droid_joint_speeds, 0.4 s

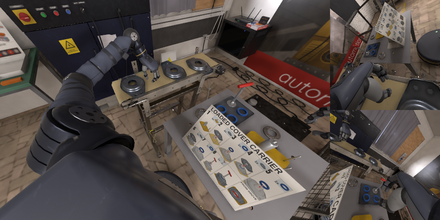R joints 36 52 -11 118 80 -71 -6, 520 -220 1092, 26 27 -93, 66 66 37, 22, tips 15 28 125, 24 65 125, 7 65 125, -10 40 66, -22 39 60. L joints 36 67 -20 86 95 -92 -64, 482 450 968, -1 15 -99, -32 94 15, 24, tips 15 -27 124, 23 -67 125, 6 -67 125, -10 -40 66, -21 -39 59. Torso joints 697. Base. Head 38 54. Camera 108 45 1399, 46 36 -81, 62 -79 0

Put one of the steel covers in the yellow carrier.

[0.00, 0.00, 0.00, 0.00, 0.00, 0.00, 0.00, 0.77, 0.000, 0.000, 0.000, 0.000, 0.000, 0.000, 0.000, 0.000, 0.000, 0.000, 0.000, 0.000, 0.000, 0.000, 0.000, -0.16, 0.24, -0.04, 0.23, 0.22, -0.16, -0.55, 0.75, 0.000, 0.000, 0.000, 0.000, 0.000, 0.000, 0.000, 0.000, 0.000, 0.000, 0.000, 0.000, 0.000, 0.000, 0.000, 0.001, 0.000, 0.000, 0.000, 0.00, 0.00]
